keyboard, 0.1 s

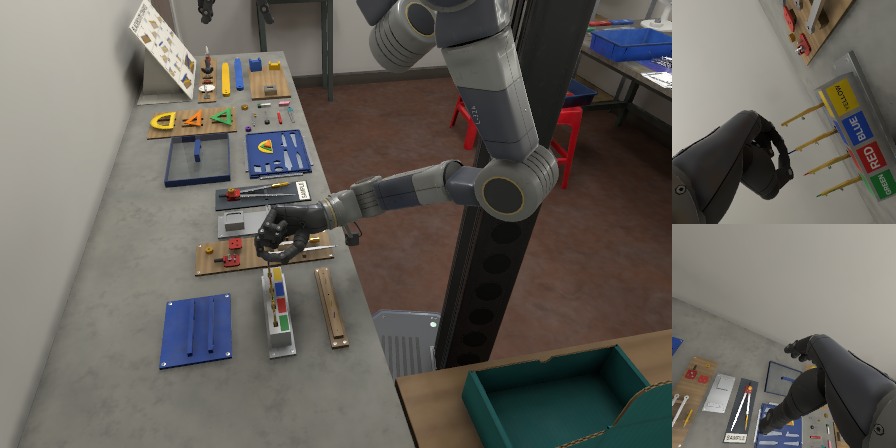R -181 231 907, 0 100 0, -100 0 7, 96, tips 15 -12 123, 21 106 124, 4 106 125, -13 107 122, -28 104 102. L -127 571 617, -47 20 -86, 88 0 -48, 0, tips 17 -39 106, 19 -51 108, 7 -44 68, -10 -41 60, -21 -40 54. Base. Camera 700, 0 62 78, 100 0 0

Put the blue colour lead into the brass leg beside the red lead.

L> f2
